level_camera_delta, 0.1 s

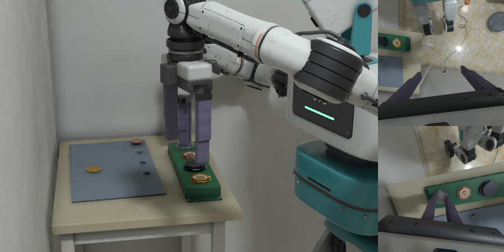R -15 559 1624, 0 100 0, -18 0 -98, 26. L -9 400 1129, 0 100 0, 42 0 -91, 128. Base. Camera 1414, 0 31 95, 100 1 0

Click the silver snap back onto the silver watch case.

R500515500500500499500 L499501501500500500500 B500500500
